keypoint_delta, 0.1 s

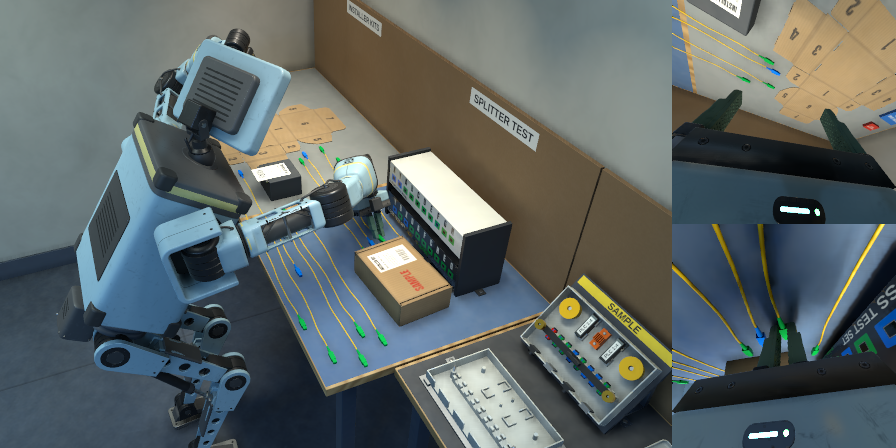R 130 1133 1439, 27 86 -42, 85 -1 53, 11. L -240 874 1848, 30 92 25, -65 0 76, 110. Base. Camera 1149, 0 61 80, 100 0 0

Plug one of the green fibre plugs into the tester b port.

R497495498517501511498501503 L500500500
